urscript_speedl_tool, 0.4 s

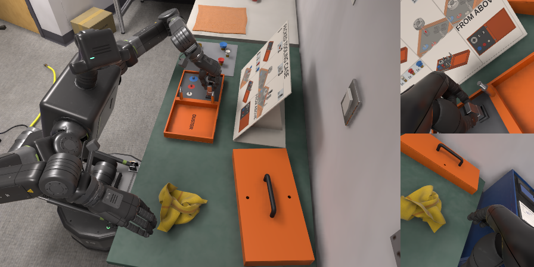R -175 713 321, 0 100 0, 99 0 -16, 96, tips 15 -12 123, 21 106 124, 4 106 125, -13 107 122, -28 104 102. L 42 792 909, 0 100 0, -99 0 17, 4, tips 16 -32 124, 16 -59 125, 7 -45 63, -10 -43 56, -22 -41 51. Base. Camera 862, 0 77 64, 100 0 0

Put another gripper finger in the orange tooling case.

speedl(in_tool([0.000, 0.000, 0.000, 0.00, 0.00, 0.00]), a=5) # right
rq_move(0) # right
set_thumb([0.000, 0.000, 0.000]) # right
set_index([0.000, 0.000, 0.000]) # right
set_middle([0.000, 0.000, 0.000]) # right
set_ring([0.000, 0.000, 0.000]) # right
set_little([0.000, 0.000, 0.000]) # right
speedl(in_tool([0.003, 0.000, 0.014, 0.00, 0.00, 0.00]), a=5) # left
rq_move(255) # left
set_thumb([0.000, 0.000, 0.000]) # left
set_index([0.000, 0.000, 0.000]) # left
set_middle([0.000, 0.000, 0.000]) # left
set_ring([0.000, 0.000, 0.000]) # left
set_little([0.000, 0.000, 0.000]) # left
set_base([0.000, 0.000, 0.000])
